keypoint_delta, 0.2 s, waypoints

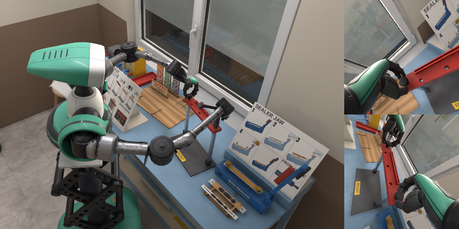R 257 995 1063, 0 100 -1, 16 1 99, 24, tips 15 26 125, 24 65 126, 7 65 126, -10 40 66, -21 40 59. L 139 997 1285, -1 100 0, -84 -1 -54, 26, tips 15 -24 125, 24 -65 125, 7 -64 125, -10 -40 66, -21 -39 59. Base. Camera 1317, 3 66 75, 100 -4 0

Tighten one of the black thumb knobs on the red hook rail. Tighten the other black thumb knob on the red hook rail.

R499500500496500520507499482t503525492i498488496m499490495r500500497l500500497 L498499500512501518491500483t500486497i499507499m499502499r500500498l500500500 B500500499
